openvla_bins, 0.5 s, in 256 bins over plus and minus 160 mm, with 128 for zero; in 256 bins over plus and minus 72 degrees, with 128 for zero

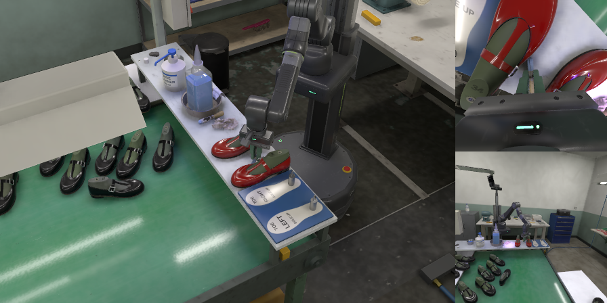R 101 17 1741, 2 70 72, -92 -27 29, 9. Base. Camera 1243, -1 -72 -69

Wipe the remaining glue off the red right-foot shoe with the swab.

136 126 129 128 128 128 0 128 128 128
